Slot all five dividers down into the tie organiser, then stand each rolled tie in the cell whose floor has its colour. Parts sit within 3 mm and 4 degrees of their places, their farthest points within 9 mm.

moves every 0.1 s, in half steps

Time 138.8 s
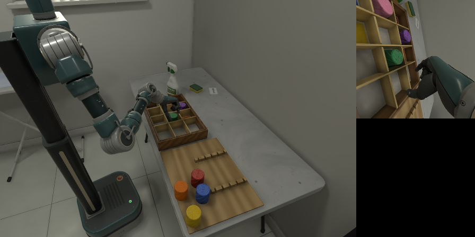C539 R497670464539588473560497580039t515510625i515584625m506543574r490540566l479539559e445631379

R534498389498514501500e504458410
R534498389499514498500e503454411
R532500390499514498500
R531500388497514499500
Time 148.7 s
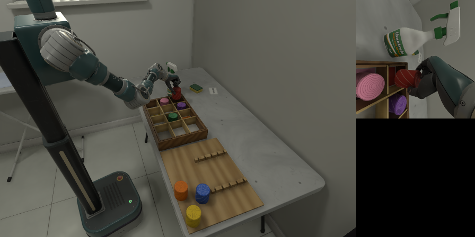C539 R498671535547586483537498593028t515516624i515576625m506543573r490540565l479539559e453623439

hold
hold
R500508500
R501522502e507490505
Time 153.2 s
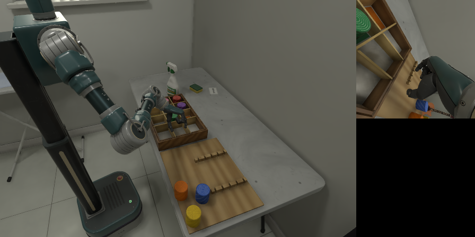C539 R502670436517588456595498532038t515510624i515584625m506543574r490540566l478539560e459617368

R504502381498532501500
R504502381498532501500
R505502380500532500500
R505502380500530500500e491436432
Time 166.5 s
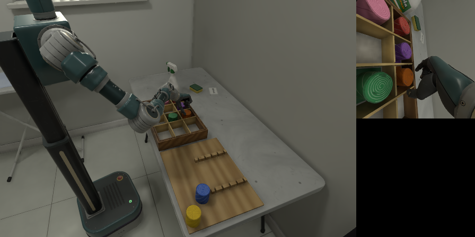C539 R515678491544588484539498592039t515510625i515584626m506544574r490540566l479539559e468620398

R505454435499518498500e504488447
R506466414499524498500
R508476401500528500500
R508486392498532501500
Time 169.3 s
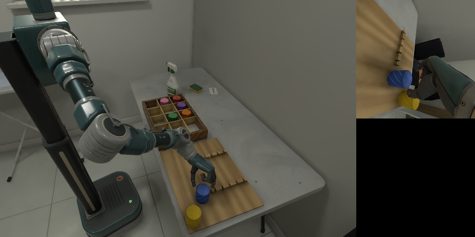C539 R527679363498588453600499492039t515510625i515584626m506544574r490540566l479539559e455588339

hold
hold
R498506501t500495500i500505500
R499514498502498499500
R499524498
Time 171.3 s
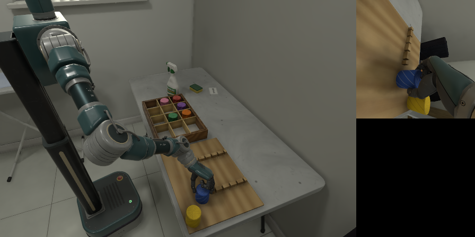C539 R527690363498588453600498493034t515513625i515581626m506544573r490540565l479539559e454596342

Rm500500497r500500497
Rl500500498
Rt501503500i501497500
Rt501504500
Rr500500499
Rt500504499i500497499m500500499
hold
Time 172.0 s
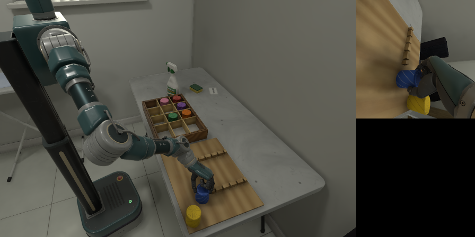C539 R527690363498588453600498493028t515518624i515577625m506544570r490540562l478539557e454596342

Ri500497500
R497490499t500502500
R497480499
R498460501
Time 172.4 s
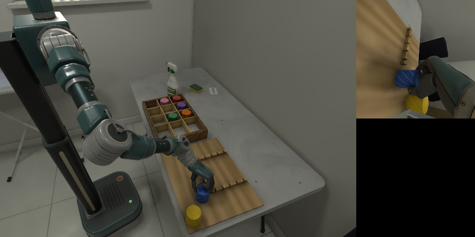C539 R527688363498588453600498493027t515518624i515576626m506544570r490540562l478539557e454595342

R497442502m500500501
R498422501r500500501
R498418501l501500501
R498432501m500500501
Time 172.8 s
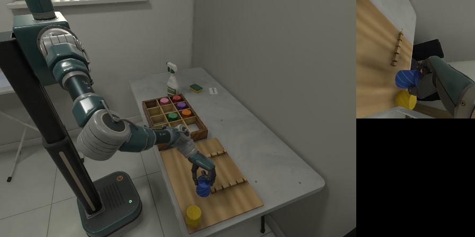C539 R527675363499588453600498493027t515518624i515576626m506544571r490540563l479539557e455584338

R498454501r500500501
R497478502m500500502l500500501
hold
Rr500500501
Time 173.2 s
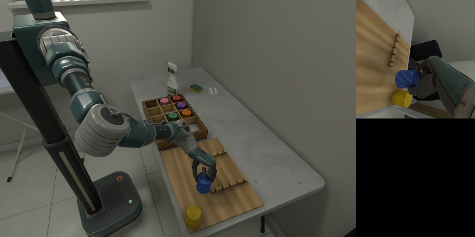C539 R527669363498588453600498493027t515518624i515576626m506544573r490540564l479539558e456579336

hold
hold
R495494503
R493490508
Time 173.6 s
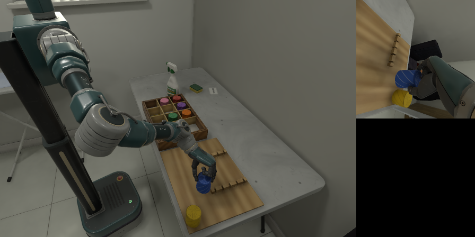C539 R527669363498588453600498493026t515518624i515576626m506544573r491540565l479539558e456579336

R487482521500496500500
R481478539500490500500
R472478560500486500500
R462480579500482500500
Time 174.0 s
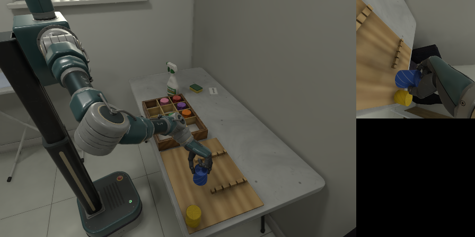C539 R523665372501588453600498500026t515518624i515576626m506544573r491540565l479539558e456578336

R455484595500478500500
R451486604500476500500
R450490607500476500500
R450492607500476500500
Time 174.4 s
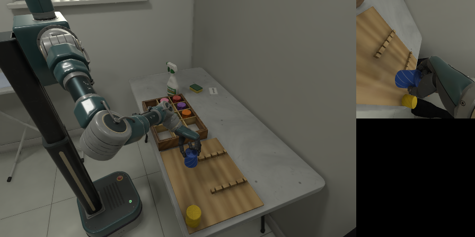C539 R514663392509588454599498516026t515518624i515576626m506544573r491540565l479539558e456585339

R450494607500476500500e503558530
R448496607500476500500e505560536
R450496607499476498500
R449496605500476500500
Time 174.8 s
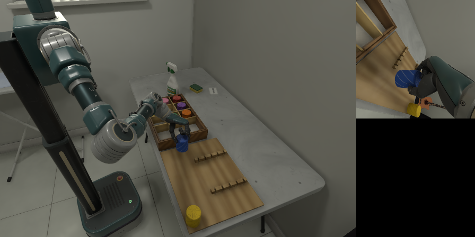C539 R505662414517588456595498533026t515518624i515576626m506544573r491540565l479539558e456598346

R450496607500476500500
R450498607500476500500
R448500607500474500500
R449498605500474500500e504552564
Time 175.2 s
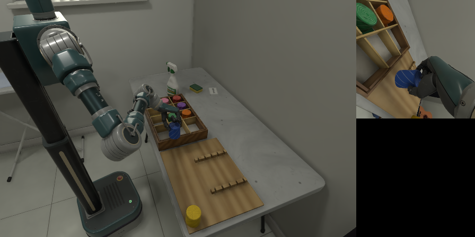C539 R495662435524588459587498548026t515518624i515576626m506544573r491540565l479539558e456612358

R449498605500476500500e506548568
R449500605500476500500e505544573
R449502605500476500500e501542575
R449500605502476499500e499538576
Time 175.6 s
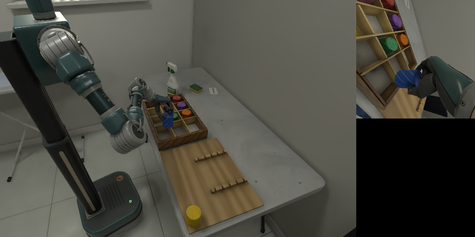C539 R486662456531588464578498562026t515518624i515576626m506544573r491540565l479539558e457622373

R449500605502476499500e499534579
R449502605500476500500e495528581
R449504605500474500500e495524581
R449504605500474500500e494520582
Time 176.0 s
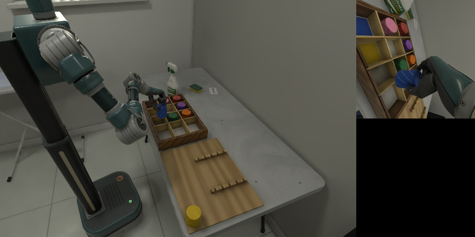C539 R476662477537588469566498575026t515518624i515576626m506544573r491540565l479539558e456628390

R451504604500476500500e493516580
R452504601501476502500e490512579
R454504597503478501500e490508575
R456506592502478499500e490504572
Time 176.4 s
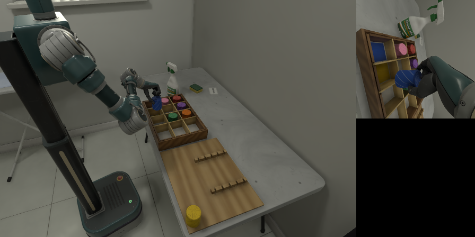C539 R468663498541588476554498584026t515518624i515576626m506544573r491540565l479539558e454631407

R459508585502480499500
R461510582500480500500
R464512574500482500500
R468514564500484500500
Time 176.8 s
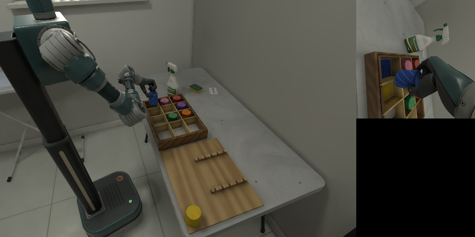C539 R461666514544588481542498591026t515519624i515576626m506544573r491540565l479539558e452631420

R475518549502488499500
R481520536503492501500
R489518520
R493512508500498500500
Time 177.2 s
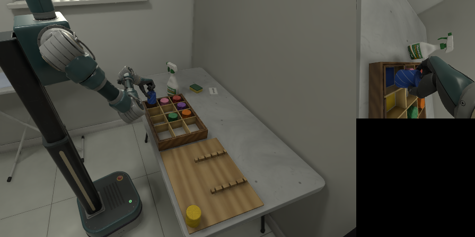C539 R458670520545588484538498592026t515519624i515576626m506544573r491540565l479539558e449631425

R497506502500498500500
hold
hold
hold
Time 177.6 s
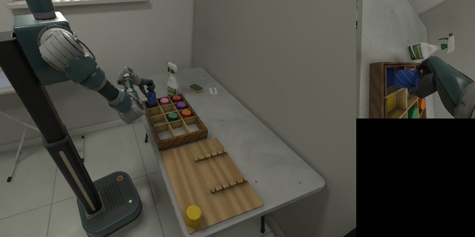C539 R458670520545588484537498593026t515519624i515576626m506544573r491540565l479539558e449631425

hold
hold
hold
hold
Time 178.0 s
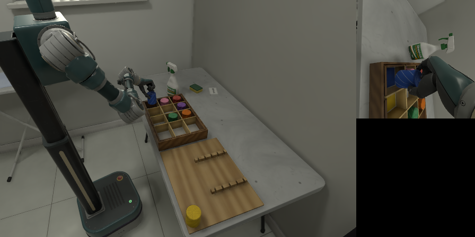C539 R458670520545588484537498593026t515519624i515576626m506544573r491540565l479539558e449631425

hold
R497510499
R497524499e500500500
R496544500e496502500
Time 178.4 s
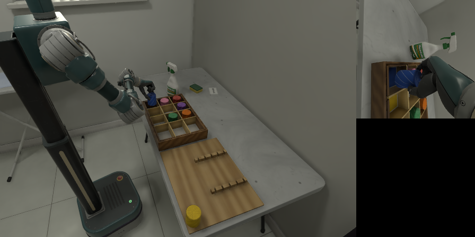C539 R457673520545588484537498593026t515519624i515576626m506544573r491540565l479539558e449631425

R496554500
R496562500
R497560499
R497546499
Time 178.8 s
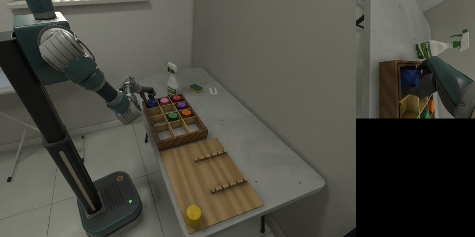C539 R457685520545588484537498593026t515519624i515576626m506544573r491540565l479539558e446633425

R497530499
R498512501
hold
hold
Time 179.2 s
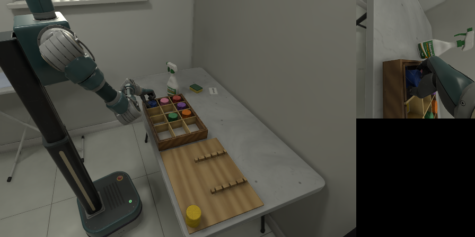C539 R457688520545588484537498593026t515519624i515576626m506544573r491540565l479539558e445633425

hold
R499500498t500499500i500501500l500500501
Rt500494500i500505500m500500501r500500501
Rt500492500i500507500
Rt500493500i500506500m500500501
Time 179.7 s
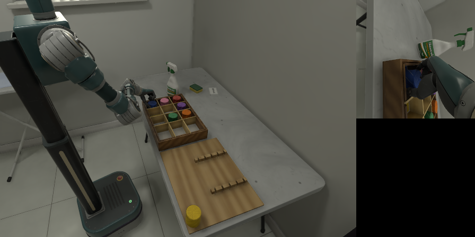C539 R457688520545588484537498593033t515514624i515580626m506544574r491540565l479539559e445633425

R497500499
hold
hold
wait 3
R497486499
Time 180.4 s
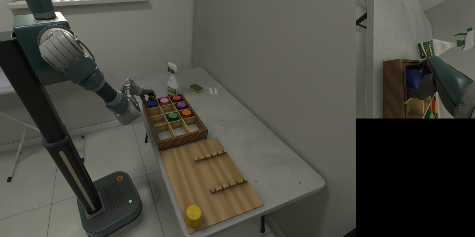C539 R457688520545588484537498593038t515510624i515584626m506544574r491540566l479539559e445633425

R497472499
R502454495500502500500
R505444484500504500500e520492491
R511444462500510500500e522496474
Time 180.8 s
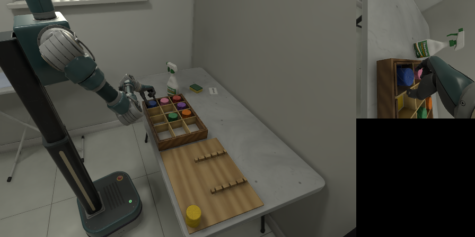C539 R458679518545588484539498592039t515510624i515584626m506544574r491540566l479539559e447632423

R518454439499518498500e519500457
R524468417500522500500e513504442
R530474407500524500500e513502433
R532484399500526500500e510502428
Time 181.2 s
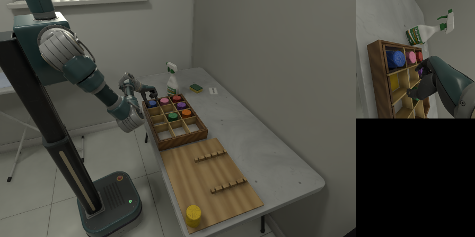C539 R463672501541588478552497585039t515510624i515584626m506544574r491540566l479539559e450633412

R534488398499528498500e507498427
R534492393497530499500e505496424
R535492391498530501500e503492420
R535494388500530500500e504488417
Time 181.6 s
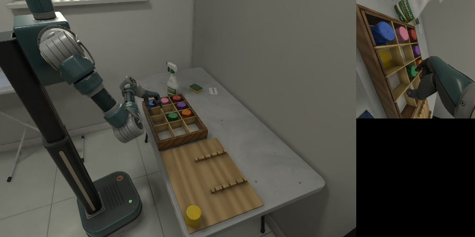C539 R470671479535588469568498573039t515510624i515584626m506544574r491540566l479539559e452632396

R535494388500530500500e503482416
R536494390499532498500e502478418
R536496390499532498500
R535496388499530498500
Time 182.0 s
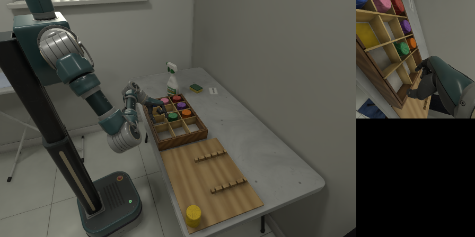C539 R478670456529588463582497557039t515510624i515584626m506544574r491540566l479539559e452628379

R537498387498530501500
R537496387498530501500
R537498387500530500500e502450423
R535498388500530500500e505444424
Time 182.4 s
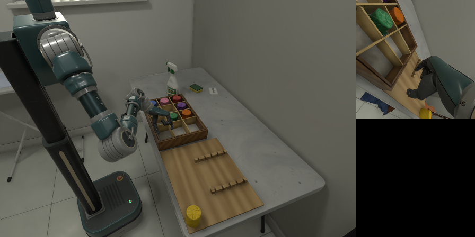C539 R485669433520589458592498539039t515510624i515584626m506544574r491540566l479539559e451620363

R537498387500530500500e502440427
R538498389500530500500e498438432
R537500387499530498500e500432436
R535500388499530498500
